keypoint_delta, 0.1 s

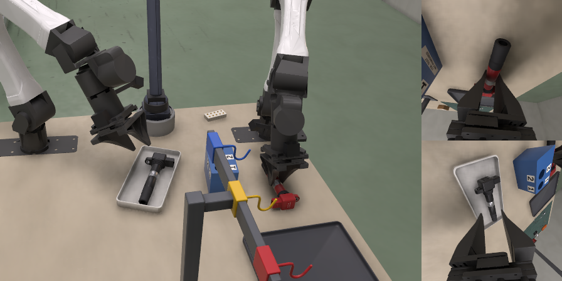R -113 597 784, 47 85 -26, 85 -51 -13, 38. L 200 669 769, 10 93 -36, 97 0 25, 21. Camera 685, 4 59 80, 100 -7 0

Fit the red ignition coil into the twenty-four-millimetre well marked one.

R502493497487509501520488501 L500495501491502500510502505
